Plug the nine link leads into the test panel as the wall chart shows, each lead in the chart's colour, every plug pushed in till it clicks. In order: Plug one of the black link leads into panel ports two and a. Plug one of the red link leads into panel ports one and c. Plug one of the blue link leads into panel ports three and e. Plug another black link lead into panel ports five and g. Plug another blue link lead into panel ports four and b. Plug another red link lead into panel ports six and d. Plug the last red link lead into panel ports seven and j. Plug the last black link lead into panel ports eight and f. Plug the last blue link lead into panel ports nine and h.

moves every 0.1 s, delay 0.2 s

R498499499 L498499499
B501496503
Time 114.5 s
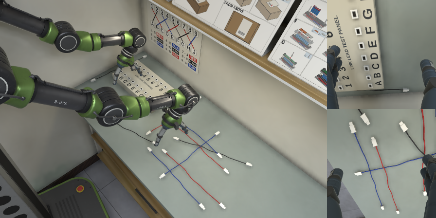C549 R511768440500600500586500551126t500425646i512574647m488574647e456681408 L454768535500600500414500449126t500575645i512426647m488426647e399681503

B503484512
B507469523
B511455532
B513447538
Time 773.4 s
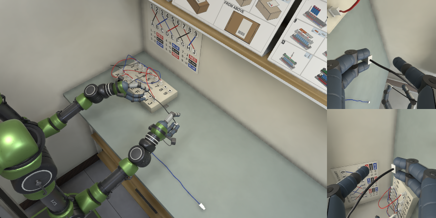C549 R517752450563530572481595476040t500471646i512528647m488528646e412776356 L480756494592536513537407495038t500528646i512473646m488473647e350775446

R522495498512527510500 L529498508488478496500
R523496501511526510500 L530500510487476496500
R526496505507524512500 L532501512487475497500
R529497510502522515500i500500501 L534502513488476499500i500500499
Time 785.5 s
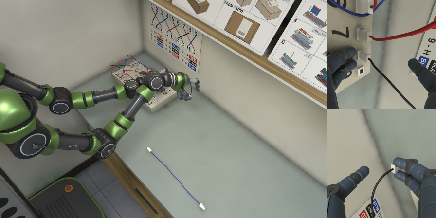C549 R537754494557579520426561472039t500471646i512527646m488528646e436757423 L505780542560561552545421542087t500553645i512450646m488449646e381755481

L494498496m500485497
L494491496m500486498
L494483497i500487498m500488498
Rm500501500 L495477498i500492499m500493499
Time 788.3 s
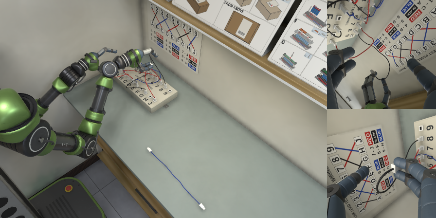C549 R486732527566554553451584476040t500471646i512528647m488528647e414763426 L437745538587532537497428570086t500552645i512449646m488449647e325777465

R461555529491493500500 L464551528481493498500
R474555521490496501500 L477551524483495500500
R485548513491498501500 L488545518487496501500
R493530506m500499500 L495529511492498501500
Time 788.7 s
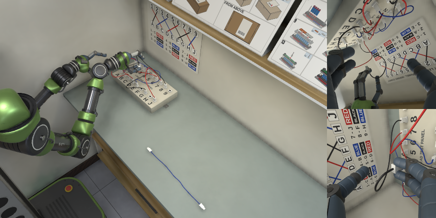C549 R470747538562557554454582466040t500471646i512528647m488528646e408765426 L423759548586536535489445583086t500552645i512449646m488449647e317776459

R497515502
L499504501
hold
Ri500500499
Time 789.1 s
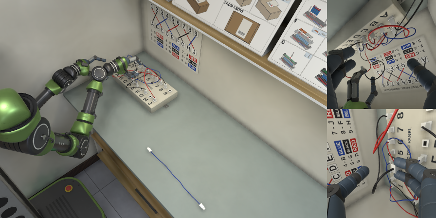C549 R467757540561561550454579460040t500471646i512528647m488528646e406765426 L421768552585540533487454588086t500552645i512449646m488449647e317776458

hold
hold
hold
R501499498 L501499498
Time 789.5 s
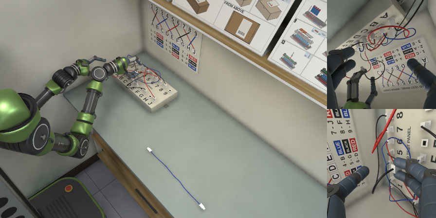C549 R467757540561561550454579460039t500471646i512527646m488527646e406765426 L421769552585540534487454588086t500552645i512449646m488449647e317776458

Rm500500501
R501499498i500500501 L501500498
hold
Ri500500501
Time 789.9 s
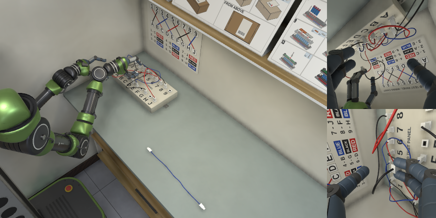C549 R468757540561561550453579460039t500471646i512528646m488528647e406765426 L421769551585540533487454588086t500552645i512449646m488449647e317776458

L500499499
hold
R501503498m500500499
R503510498500499500500
R504518497
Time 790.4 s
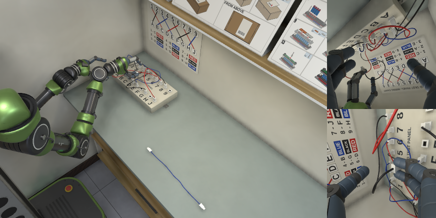C549 R468757540561561550453579460040t500471646i512528647m488528647e406765425 L421769551585540534488454588086t500552645i512449646m488449647e317776458

R505521496i500501500
R505523496
R505523496
R505524496m500499500
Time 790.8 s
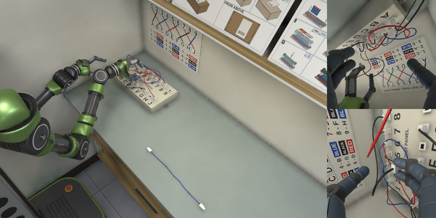C549 R469762540560561551454579460040t500471646i512528647m488528646e407766424 L421769551585540534488454588086t500552645i512449646m488449647e317776458

R505523496500499501500
R505523496
R505523496i500500499
R504521497
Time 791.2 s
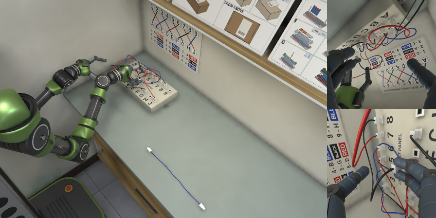C549 R471770539560561551454579460040t500471646i512528647m488528647e407767422 L421769551585540534488454588086t500552645i512449646m488449647e317776458

R503516497
R501511498
R500506499
hold
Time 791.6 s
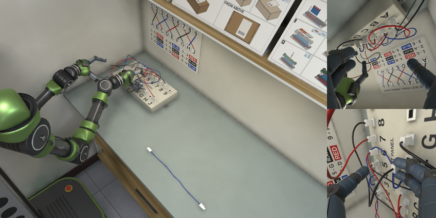C549 R472777538559562551453579459040t500471646i512528646m488528647e407768420 L421769551585540534488454588086t500552645i512449646m488449647e317776458

Ri500501501
hold
hold
hold
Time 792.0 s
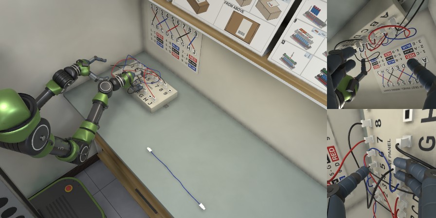C549 R472779538559562551453579459040t500471646i512528646m488528647e407768420 L421769551585540534488454588086t500552645i512449646m488449647e317776458

hold
R500500499
R500501498
R500502498
hold
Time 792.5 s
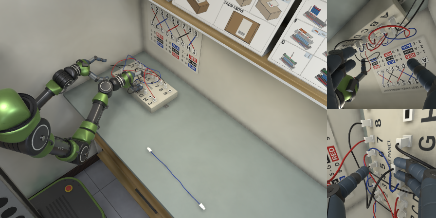C549 R472779538559562551453579459040t500471646i512528647m488528647e407768420 L421769551585540534488454588086t500552645i512449646m488449647e317776458

R499502499
R499503499
R499505499
R500505499
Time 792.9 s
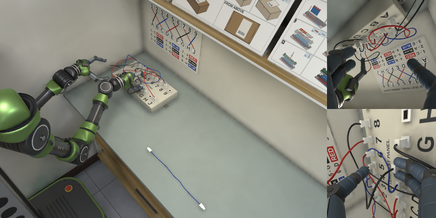C549 R472780538559562551453579459040t500471646i512528647m488528647e407768420 L421769551585540534488454588086t500552645i512449646m488449647e317776458

R500504499i500501500
R500503499m500502500
Ri500503501
Ri500504501m500504501
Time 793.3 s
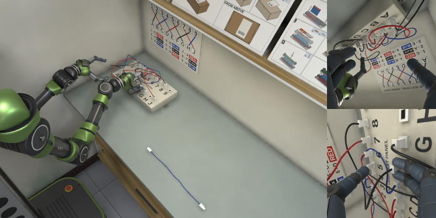C549 R472781538559562551454579459037t500471646i512525646m488525646e407768419 L421769551585540534487453588086t500552645i512449646m488449647e317776458

Ri500505501
Ri500506501m500505501
hold
Rt500517500
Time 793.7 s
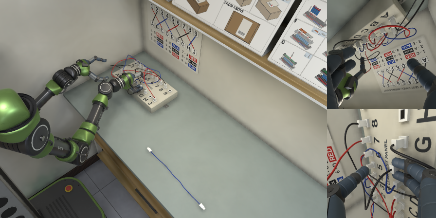C549 R472781538559562551453579459037t500471646i512525646m488525646e407768419 L421769551585540534488454588086t500552645i512449646m488449647e317776458

Rt500524495
Rt500525494
Rt500524491
hold
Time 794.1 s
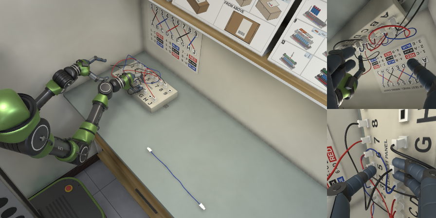C549 R472781538559562551454579459021t500488644i512525646m488526646e407768419 L421769551585540534488453588086t500552645i512449646m488449647e317776458

hold
Ri500504501
Rm500502501
hold
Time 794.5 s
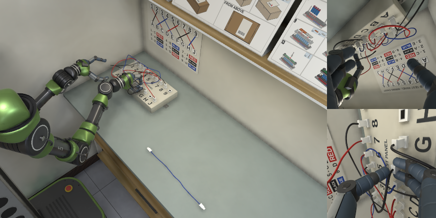C549 R472781538559562551453578459005t500505638i512527646m488527646e407768419 L421769551585540534487453588086t500552645i512449646m488449647e317776458

hold
R501505499
R501509499
R501512499
R501514498
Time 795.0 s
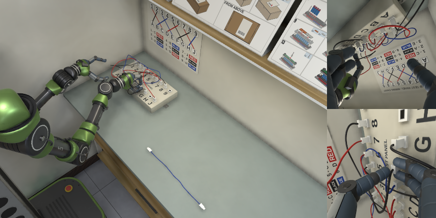C549 R472781538559562551453578459005t500505638i512527646m488527646e407768419 L421769551585540534487453588086t500552645i512449646m488449647e317776458

R502514498
R501515498
hold
R502513499
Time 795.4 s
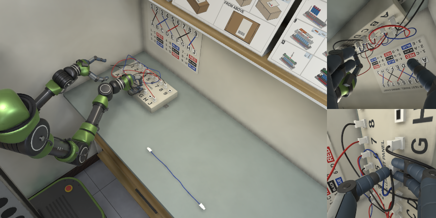C549 R472783538559562552454579459002t500505638i512524645m488524645e407768419 L421769551585540534487453588086t500552645i512449646m488449647e317776458

R502512499
hold
hold
R502503499t500464508i500504502m500504502
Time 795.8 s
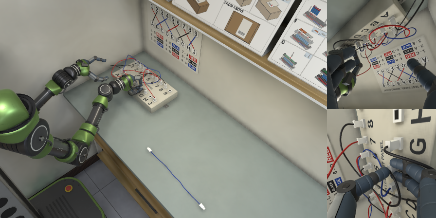C549 R472783538559562552454579459001t500504638i512522645m488522645e407768419 L421768551585540534487453588086t500552645i512449646m488449647e317776458

R502497499t500450507i500514502m500514502
R501494499t500438502i500527502m500527502
R500494498t500462499i500541500m500541500
R498497496t500486500i500541498m500541498
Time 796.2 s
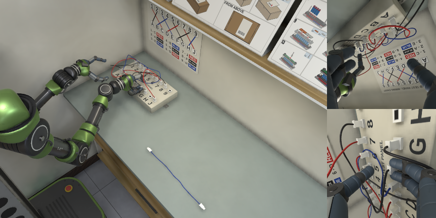C549 R472783538559562551453578459036t500470646i512523645m488523645e407768419 L421769551585540534487454588086t500552645i512449646m488449647e317776458

R497499495t500501502i500536496m500536496
R497501495i500522497m500523497
R496502495i500518497m500519497
R496501494m500516497
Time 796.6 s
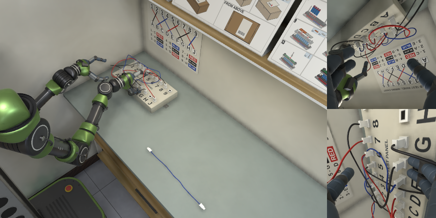C549 R472780537560561552454579460089t500446645i512552646m488552646e407768419 L421769551585540534487453588086t500552645i512449646m488449647e317776458

R496496495t500501500m500515497
R496489495i500513498
R497482496i500510499m500510498
R498476496i500504499m500504499
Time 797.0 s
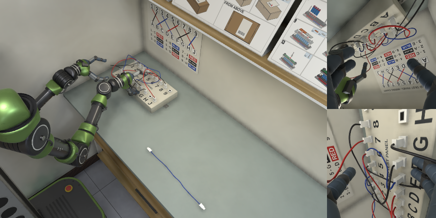C549 R471778536559562552453579459094t500448646i512559645m488559645e406769418 L421769551585540534488454588086t500552645i512449646m488449647e317776458

R499473498i500492502m500492502
R499480498i500487502m500487503
Ri500487502m500487502
hold
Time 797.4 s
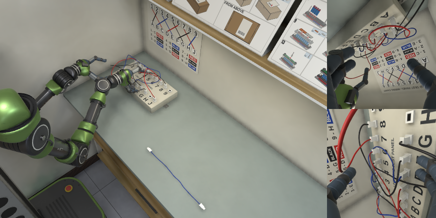C549 R470772536559562551453578459097t500448646i512562645m488562645e406769418 L421769551585540534488454588086t500552645i512449646m488449647e317776458

R500498499
hold
hold
R495486495503499499500t500491500i500509500m500509500 L499495494t500508500i500492500m500492500
R489472491507498498500t500482500i500517500m500517500 L497490489502501499500t500516500i500484500m500484500
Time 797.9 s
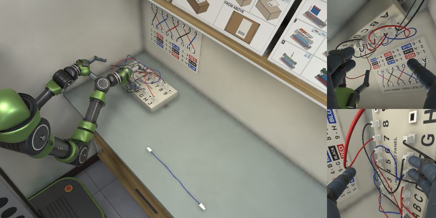C549 R470770536559562551453578459086t500448646i512552647m488552646e406768419 L421769551585540534488454588086t500552645i512449646m488449647e317776458

R483455482513497497500i500516500m500516500 L496483482504501499500t500517500i500483500m500483500
R479446475518497496500 L495478477508501500500
R480446469523497496500 L496476474513500503500
R484453466525496496500 L498476474517499505500
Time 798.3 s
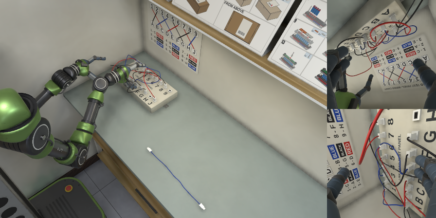C549 R467763534559558556455582463115t500433646i512565647m488565647e405770416 L421766549586539534488452587112t500565645i512436647m488436647e315776457

R488464465524494495500i500501500 L499478475520498506500
R491471466521492494500 L501480476522499506500
R492477467515490493500 L502483477523500506500
R493480468510488491500 L502484477524502506500
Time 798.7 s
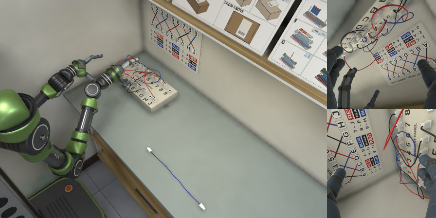C549 R462747524559539571460590484122t500430646i512569647m488569646e402774404 L420759541583537541490438578122t500570645i512431647m488431647e310775454

R493483468503484488500 L503487479523504507500
R494488469498481485500 L503490480521506507500
R494492474496483485500 L504493485516508506500
R496495483497489489500 L504496489512510505500
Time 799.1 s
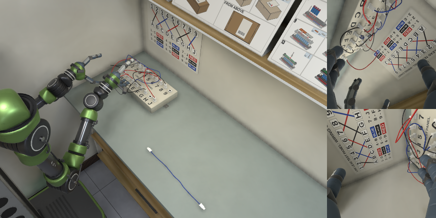C549 R459739514551523583470595492122t500430646i512569647m488569646e399776391 L421754534581532549496420559123t500570645i512431647m488431647e305774454

R497496492499494494500 L503498493508509503500
L501499496504506502500
hold
R500499499
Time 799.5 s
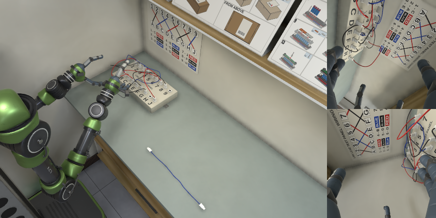C549 R458738507541520589485598485122t500430646i512569647m488569646e397777384 L422752530584529546506411546123t500570645i512431647m488431647e304774452

L499499499500501500500
hold
hold
hold
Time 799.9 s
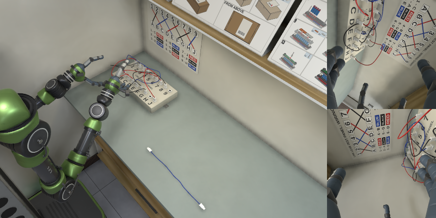C549 R458737507540519589486598485122t500430646i512569647m488569646e397777384 L422752530585529544508411544123t500570645i512431647m488431647e304774452

hold
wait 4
R501502496499501500500 L502500497505500504500
R503506491499502500500 L505501494511500508500
R506510485498503501500 L507503492516501512500
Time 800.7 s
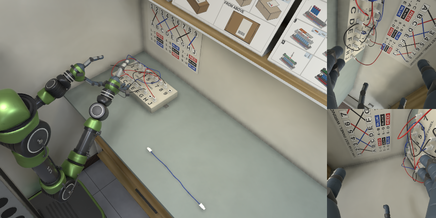C549 R458737507540519589486598485122t500430646i512569647m488569646e397777384 L422752530585530544508411544123t500570645i512431647m488431647e304774452

R509512480498504501500 L507504491518502513500
R511514476497505501500 L505506493516506511500
R512514474497505501500 L504508495513510510500
R512514472497505501500 L502509497511515509500
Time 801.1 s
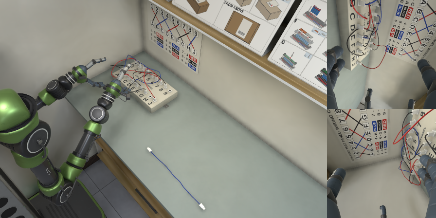C549 R460741503543522587484597483122t500430646i512569647m488569646e396777381 L424753528582532548520406529123t500570645i512431647m488431647e304774453

R511512473497504500500 L502509496510519509500
R508510476496500497500 L501508496509519508500
R505509480493494495500 L501508495509518507500
R502510483491489492500 L501507495509517507500
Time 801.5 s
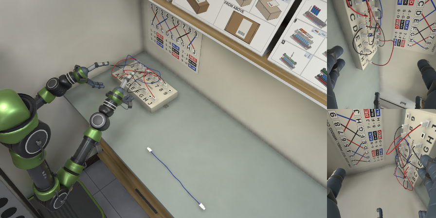C549 R464745494547525584483597481122t500430646i512569647m488569646e392776375 L426756526585535538533406512123t500570645i512431647m488431647e306774451

R501512484489485490500 L501507495509517508500
R500513484487482488500 L502508494510519510500
R499513484486480487500 L503509493511520512500
R499514484484480487500 L503511492512522514500
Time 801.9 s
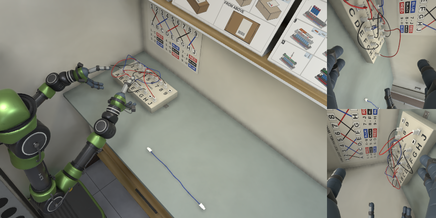C549 R465749489540529587495595470122t500430646i512569647m488569646e389776373 L426759524588539525542409495123t500570645i512431647m488431647e310775452

R499516485482479486500 L504512492512523516500
R498517487479479486500 L504514492512523519500
R498520488476478487500 L505515492512524522500
R498522489473478489500 L505516492512523524500
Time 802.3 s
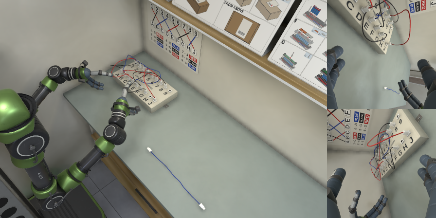C549 R465754484525540588518588455122t500430646i512569647m488569646e390776376 L428763522586551510551419472123t500570645i512431647m488431647e317776457

R499524490471479490500 L506517493511522525500
R500525492469480492500 L506518494509520526500
R501526493468482494500 L507518495508519527500
R503527494467484497500 L507519496507517528500
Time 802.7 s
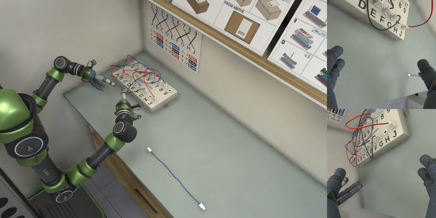C549 R464762481512562577541568439122t500430646i512569647m488569646e399777383 L430769519570571498560439448122t500570645i512431647m488431647e327776469

R504529495466485499500 L508520498506516529500
R505530496465487502500 L509520500504514529500
R507532497465489504500 L509520501502512529500
R507529498467491506500 L509518502501509527500
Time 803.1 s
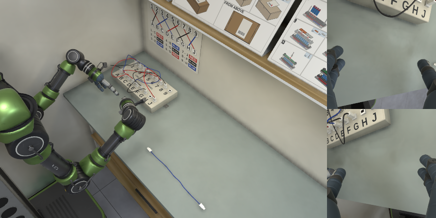C549 R465772479502586551556541428122t500430646i512569647m488569646e411775392 L431776518544590493564463432122t500570645i512431647m488431647e339774480

R506525499472493506500 L507515502500507523500
R504517499480495505500 L505510501499505517500
hold
R500503499495499501500
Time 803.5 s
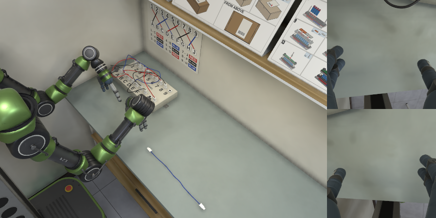C549 R467782477493598517561518423122t500430646i512569647m488569646e422770403 L434783519515598490564483425122t500570645i512431647m488431647e352769488

hold
hold
L500499500
hold
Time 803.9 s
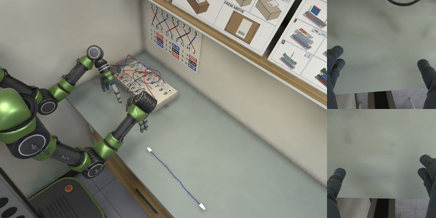C549 R468783477491599510562513423122t500430646i512569647m488569646e425768407 L434783519509599489564486424122t500570645i512431647m488431647e356767490

hold
R499500500
L499500500
hold
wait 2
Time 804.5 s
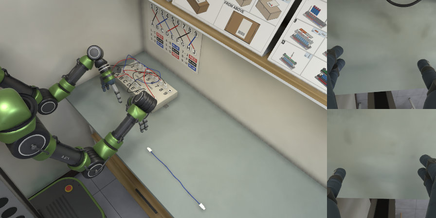C549 R468784477491599510562513423122t500430646i512569647m488569646e425768407 L434784519509599489564486424122t500570645i512431647m488431647e356767490

hold
L499499500 B499495500
B498487500
B497477500
B497467500
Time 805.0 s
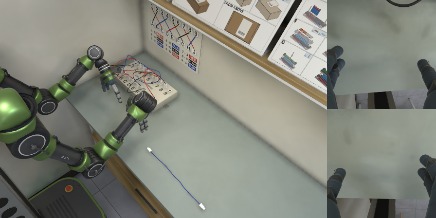C549 R468784477492599510562513423122t500430646i512569647m488569646e425768406 L434784519509599489564486424122t500570645i512431647m488431647e356767490

R502500497 B495458500
B494451500
B493444500
B493438500
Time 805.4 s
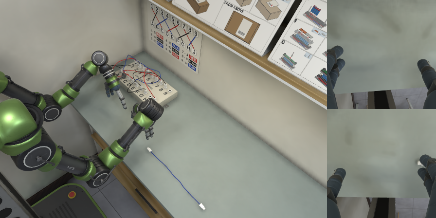C549 R477784464491599510562513423122t500430646i512569647m488569646e432768396 L443784507509599489564486424122t500570645i512431647m488431647e364767479

B492434501
B492431501
B492429500
B492428500
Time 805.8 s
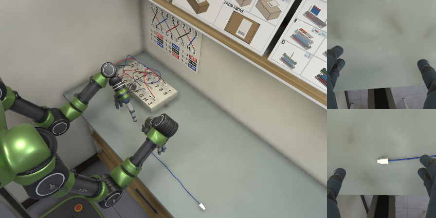C549 R491784443491599510563513423122t500430646i512569647m488569646e447768375 L458784485509599489564486425122t500570645i512431647m488431647e378767459

B491429500
B492431500
B492434500
B493439500
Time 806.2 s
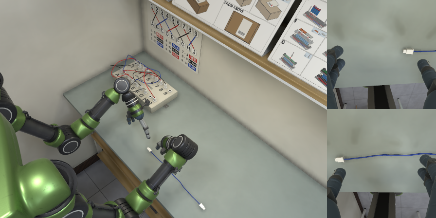C549 R509784418491599510563514423122t500430646i512569647m488569646e464768351 L475784460509599489564486425122t500570645i512431647m488431647e395767434

B493445500
B494452500
B495460500
B497469500
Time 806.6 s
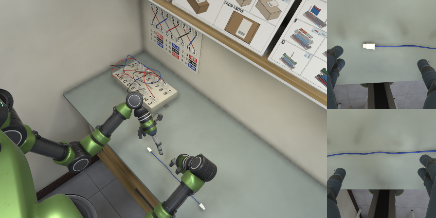C549 R523784397491599511563514423122t500430646i512569647m488569646e479768329 L490784439509599490564486424122t500570645i512431647m488431647e410767413

B498478500
B498488501
hold
hold
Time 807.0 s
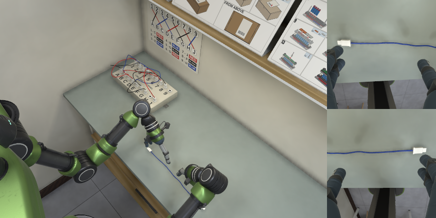C549 R530784388491599511563514423122t500430646i512569647m488569646e487768318 L496784430509599489564486424122t500570645i512431647m488431647e418767401

R498499500
hold
hold
hold
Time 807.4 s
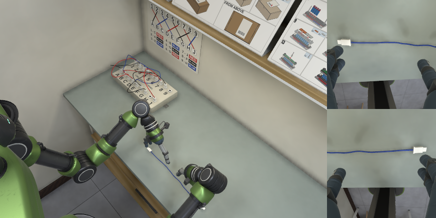C549 R529784388492599510563513423122t500430646i512569647m488569646e487768317 L496784430509599489564486425122t500570645i512431647m488431647e418767400

hold
hold
hold
R501509501 L500509501
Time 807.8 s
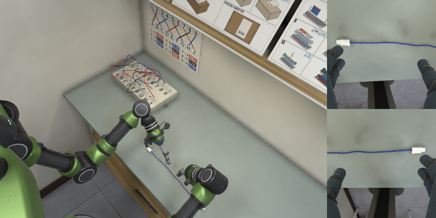C549 R530784388491599510563514423122t500430646i512569647m488569646e487768317 L496784430509599489564486425122t500570645i512431647m488431647e418767400

R503519502 L502519501
R504528504 L502528502
R504530504 L503530502
R502524503 L501525502
